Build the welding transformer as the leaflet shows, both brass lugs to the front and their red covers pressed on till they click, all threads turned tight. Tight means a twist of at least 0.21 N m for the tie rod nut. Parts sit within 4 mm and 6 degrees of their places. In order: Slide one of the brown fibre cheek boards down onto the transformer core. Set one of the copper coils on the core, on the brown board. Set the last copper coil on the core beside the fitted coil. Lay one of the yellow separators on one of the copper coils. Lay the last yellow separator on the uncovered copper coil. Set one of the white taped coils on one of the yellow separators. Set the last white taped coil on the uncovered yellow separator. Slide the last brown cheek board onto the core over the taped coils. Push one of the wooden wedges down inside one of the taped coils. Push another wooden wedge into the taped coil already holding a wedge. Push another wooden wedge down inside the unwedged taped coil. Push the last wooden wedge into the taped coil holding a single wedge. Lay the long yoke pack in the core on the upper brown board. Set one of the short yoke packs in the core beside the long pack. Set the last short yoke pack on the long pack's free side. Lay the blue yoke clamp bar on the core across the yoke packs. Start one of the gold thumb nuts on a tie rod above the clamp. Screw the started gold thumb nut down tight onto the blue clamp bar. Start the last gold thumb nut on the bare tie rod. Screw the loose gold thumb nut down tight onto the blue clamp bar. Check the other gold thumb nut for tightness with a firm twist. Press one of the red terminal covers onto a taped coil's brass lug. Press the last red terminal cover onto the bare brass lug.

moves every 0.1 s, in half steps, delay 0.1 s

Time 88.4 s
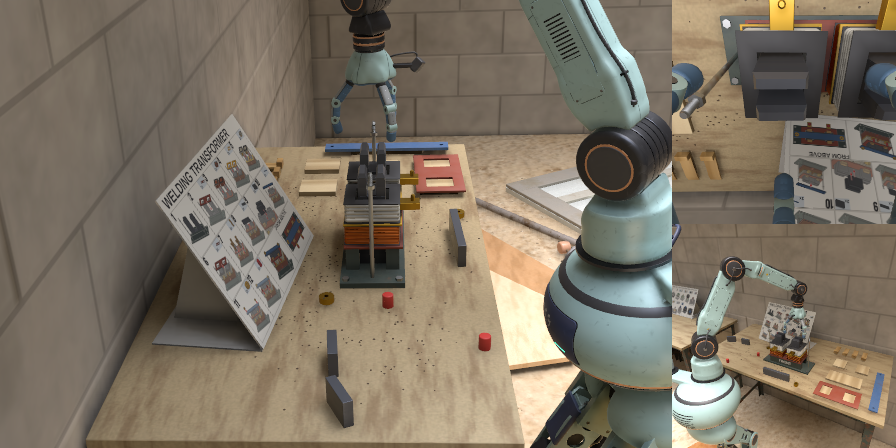C525 R512640658504600499445501416120t500432646i559534647m441534647e570547606

B491479500
B490476500
B489473500
B488470500
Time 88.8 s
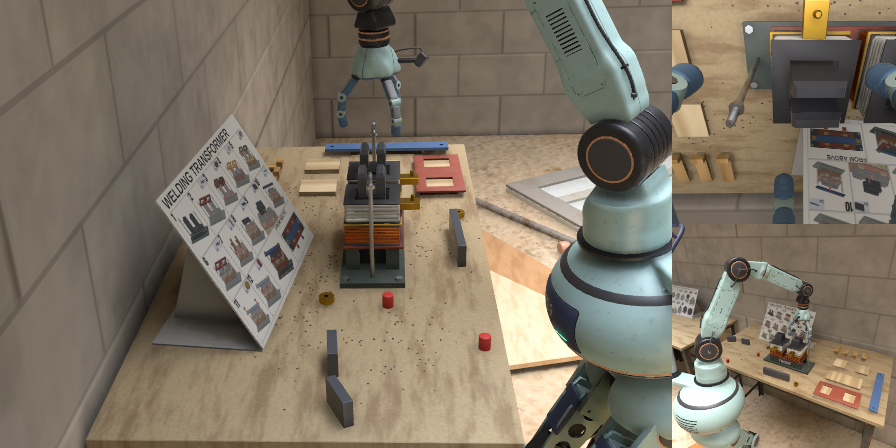C525 R515640667504600499445501416120t500432646i559534647m441534647e572547614

B486468500
B485466500
B485464500
B485463501
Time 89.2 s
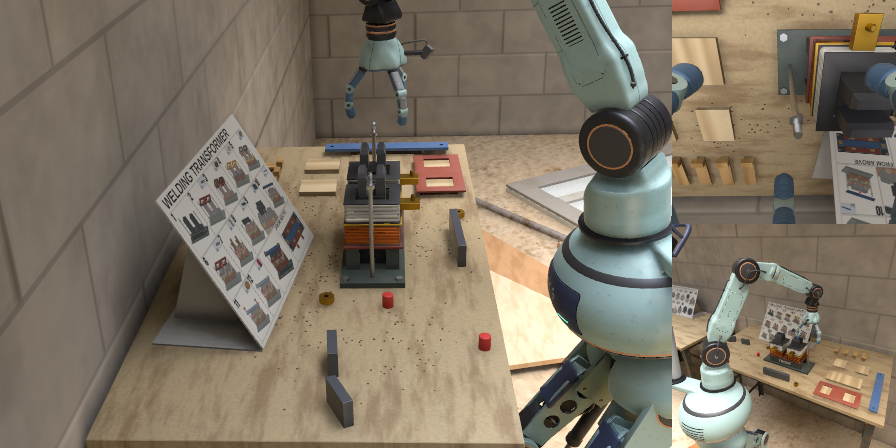C525 R520640683504600499445501416120t500432646i559534647m441534647e578547632

B484462501
B484462500
B484462500
B485463500
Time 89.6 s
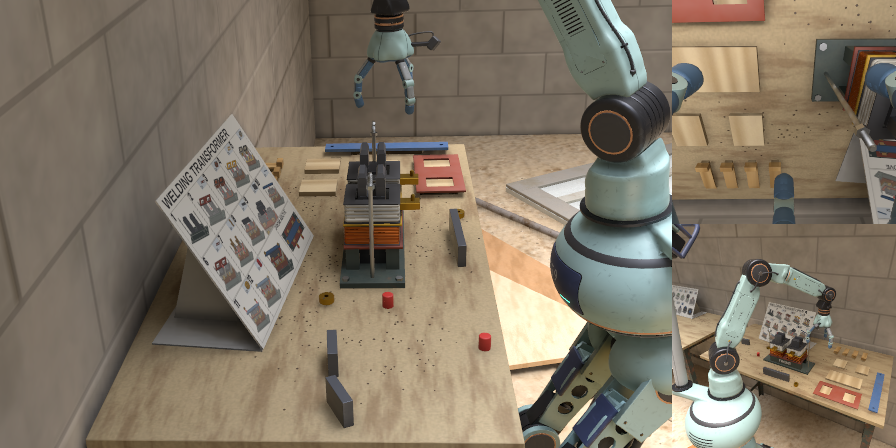C525 R524640701504600499446501416120t500432646i559534647m441534647e582547650

B485463500
B485465500
B486467500
B487469500
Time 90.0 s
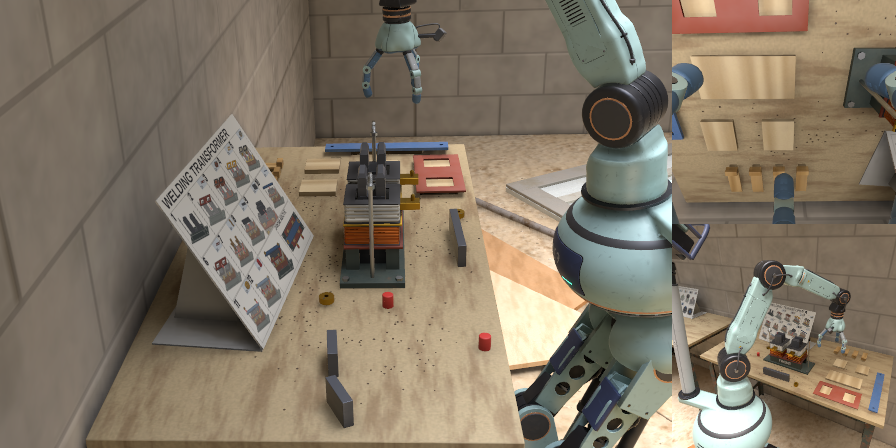C525 R529641718504600499446501416120t500432646i559534647m441534647e587547666

B488472500
B490475500
B491478500
B492482500
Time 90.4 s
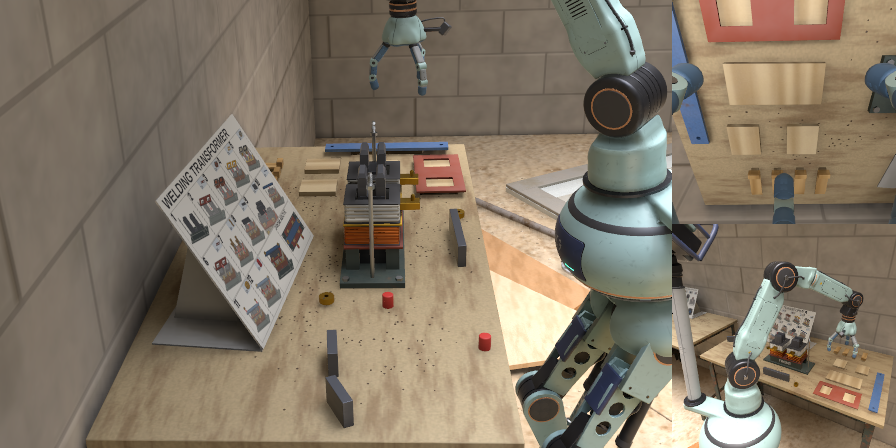C525 R532640729504600499446501416120t500432646i559534647m441534647e590547675

B494485500
B495489500
B497493500
hold
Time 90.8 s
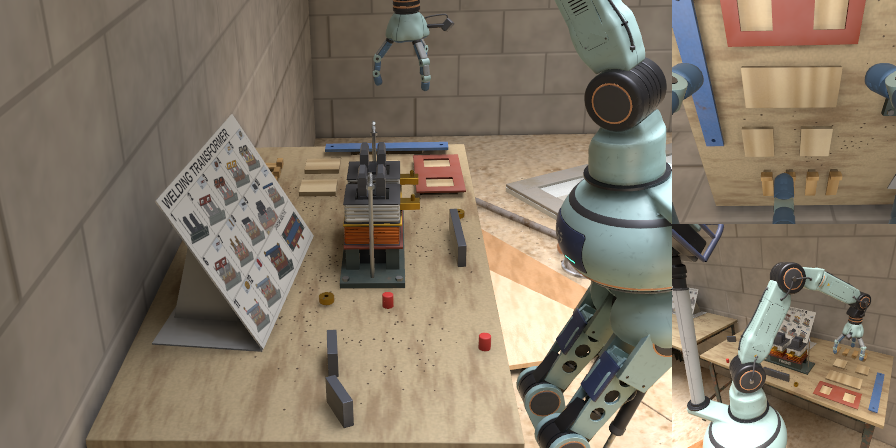C525 R534641736504600499446501416120t500432646i559534647m441534647e592547683

hold
hold
hold
hold
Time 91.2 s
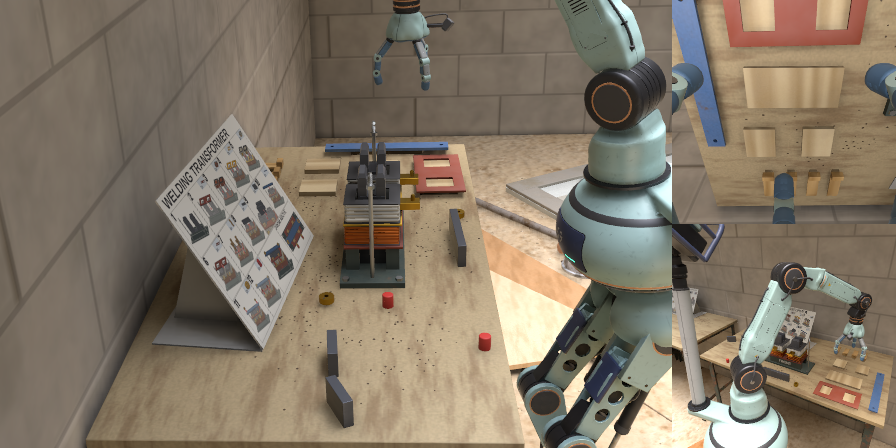C525 R534640736504600499446501416120t500432646i559534647m441534647e592547683

hold
hold
R510518497t500496500i503502500m496502500
R520540495t500488500i514508499m486508499
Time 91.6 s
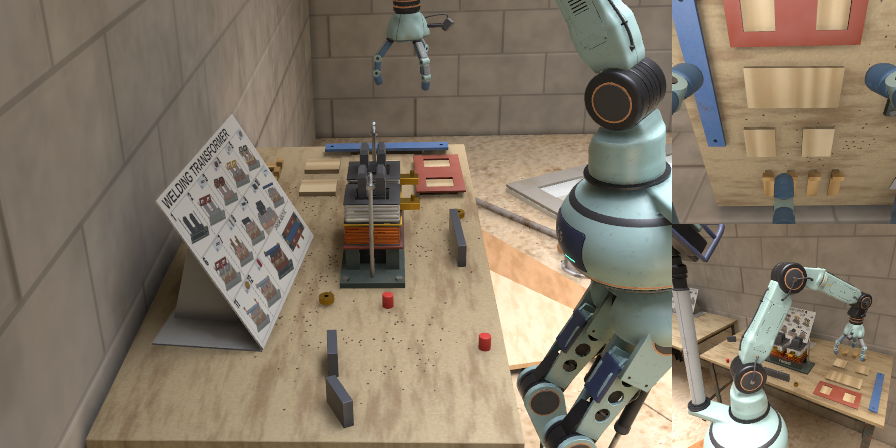C525 R534641736504600499446501416120t500432646i559534647m441534647e592547683

R531570494500500502500t500479495i518510495m481511495
R543598490t500482495
R550610485502498502500t500491497
R554616484503498504500t500497499
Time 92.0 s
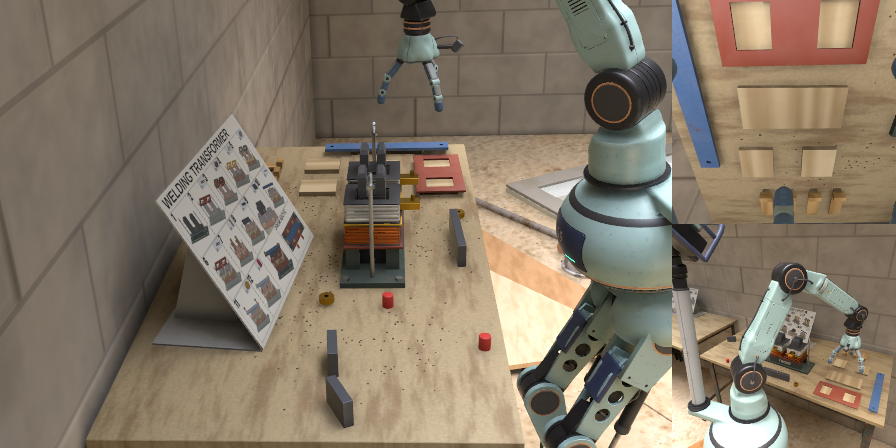C525 R542659734503600499446500416142t500411642i576544643m424544643e591548685

R556610484
R558606482503500504500
R543584488
R523560493
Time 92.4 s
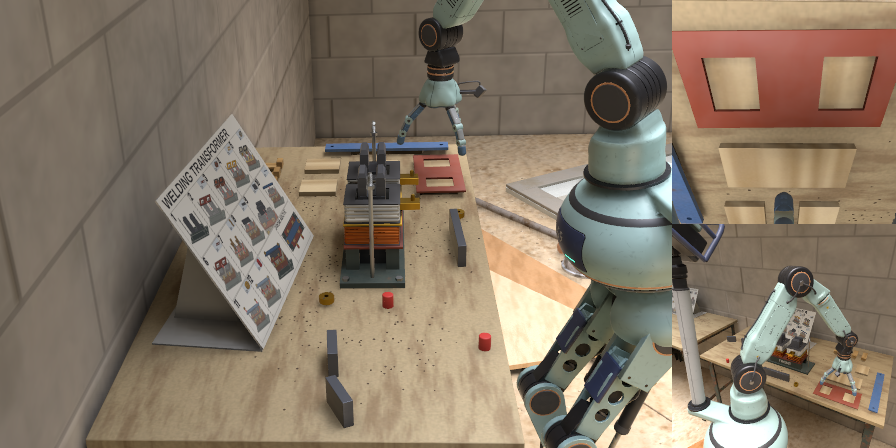C525 R554682731500600500446500416142t500410642i577545642m422545642e588552691

R510532497
hold
R500500500
hold
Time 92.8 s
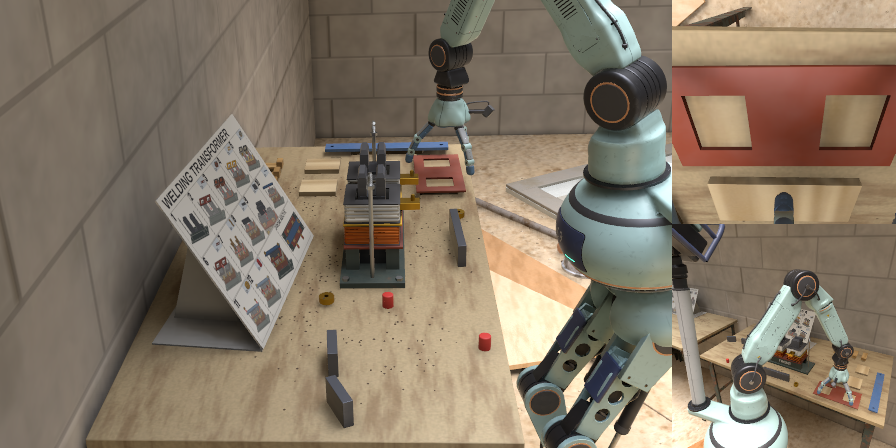C525 R556688730500600500446500416142t500410642i577545642m422545642e586554692

R500502500
R498516500498500498500
R498530498
R498536498
R500532500
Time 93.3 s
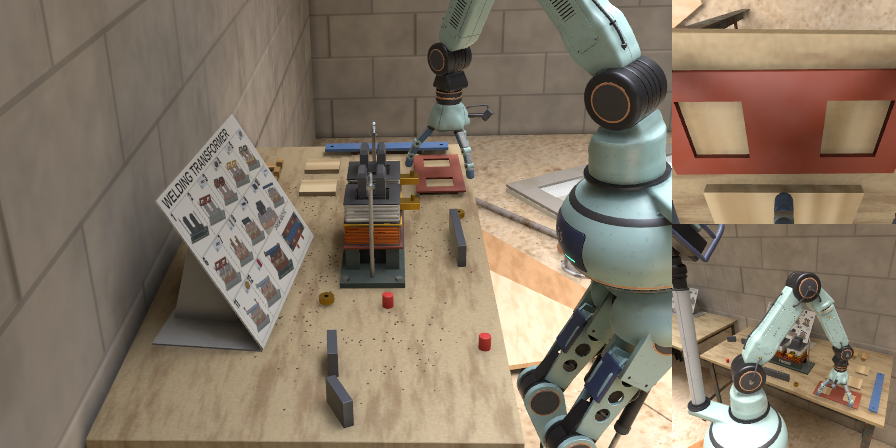C525 R556692730501600499447500415142t500410642i577545642m422545642e583557695

R500520500
hold
hold
hold
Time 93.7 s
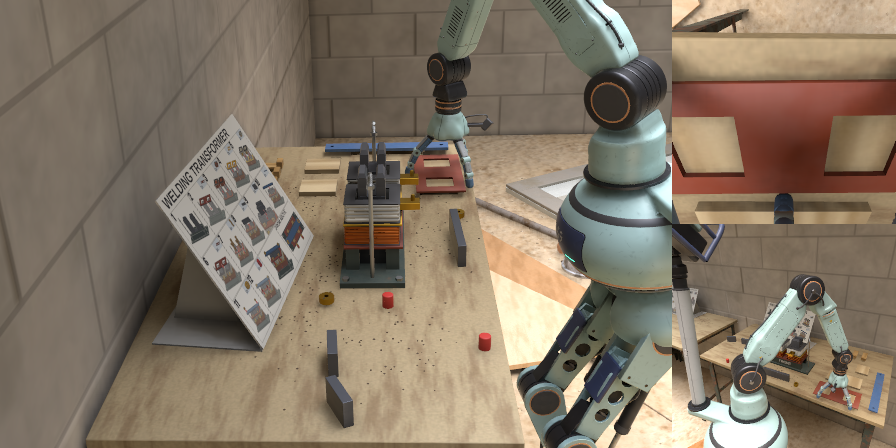C525 R556696730501600499446500416142t500410642i577545642m422545642e582558696

hold
Rt500509504i498499502m504498503
Rt500515505i492496505m510495505
Rt500513504m510494505
Rt500506502i491495504m509495503
Rt500490497i491495502m497501499
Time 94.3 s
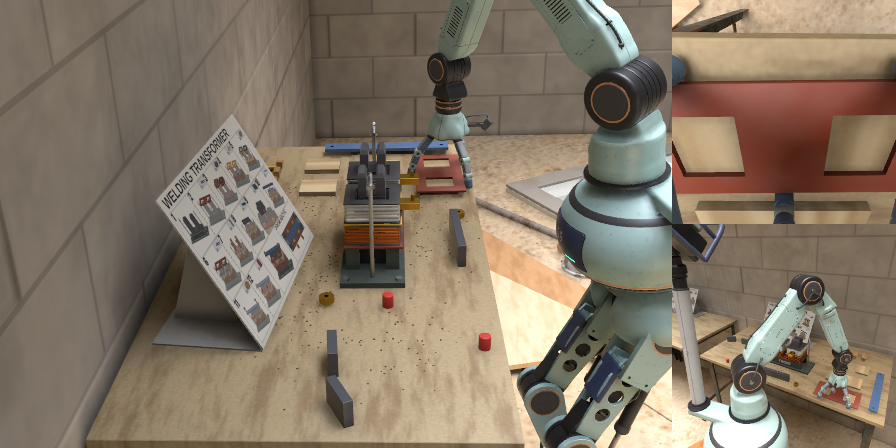C525 R556696730501600499446500416142t500422646i573542645m428542645e582558696

Ri487493501
Rt500495498i495498502m508495503
Rt500505502i493497504m517491506
Rt500512504i489494505m523488507
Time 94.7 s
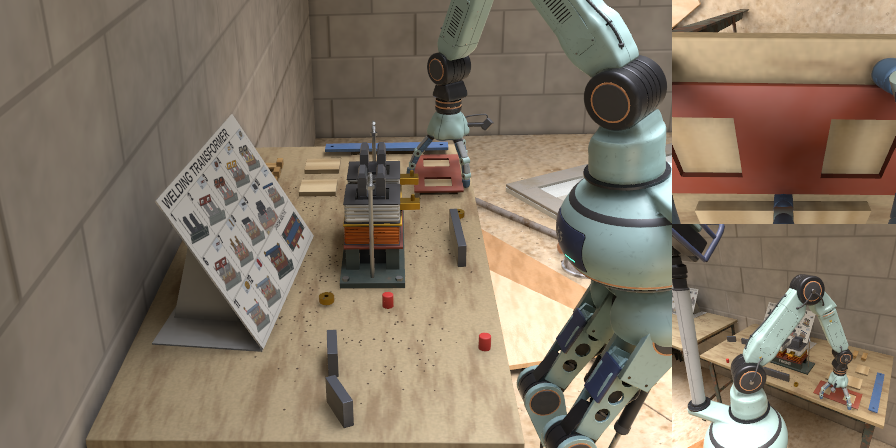C525 R556696730501600499446500416142t500414644i565536647m427541645e582558696

Ri486493504m520489506
hold
hold
R499482496
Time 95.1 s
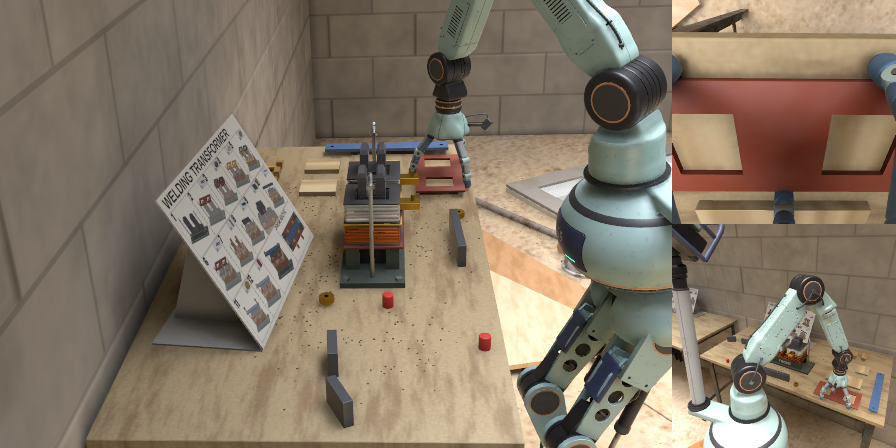C525 R556696730501600499446500416140t500419646i564532649m429541646e582558696

R498460484
R494442458
R488430433
R486424413
